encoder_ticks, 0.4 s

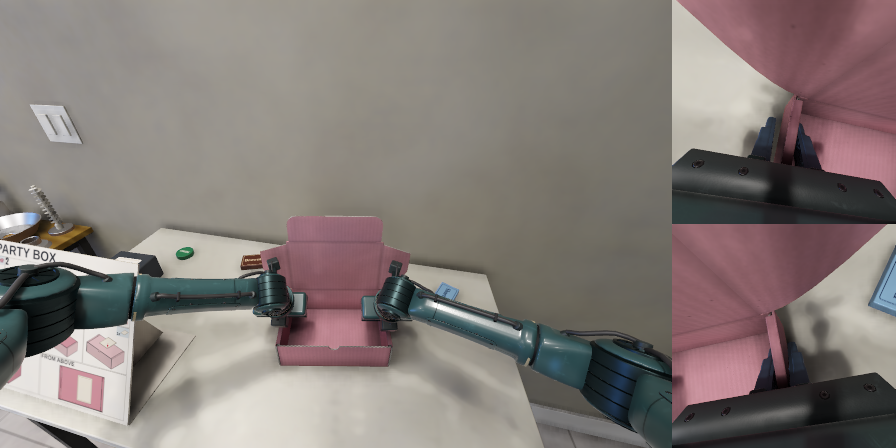R joints 54 28 -77 87 32 -69 65, 560 -117 805, 50 -1 -87, -2 -100 0, 13. L joints 76 26 -108 84 46 -54 79, 572 114 807, 50 -1 -87, -2 -100 0, 24. Torso joints 417. Base. Camera 118 -1 1365, 84 -1 -54, -1 -100 0
2662,2362,1174,3035,2412,1260,2783,13,2913,2344,819,3007,2574,1429,2942,24,417,0,0,2048

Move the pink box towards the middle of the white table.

2659,2363,1173,3033,2407,1266,2783,24,2911,2344,817,3007,2569,1429,2944,24,416,0,0,2048
